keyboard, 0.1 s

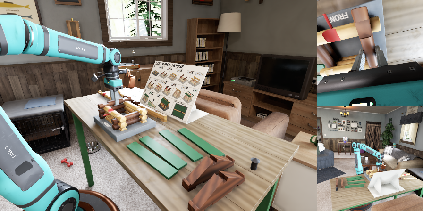R -231 302 833, 0 100 1, -64 0 77, 28. Camera 405, -1 37 93, 100 2 0

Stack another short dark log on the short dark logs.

> f1 x3
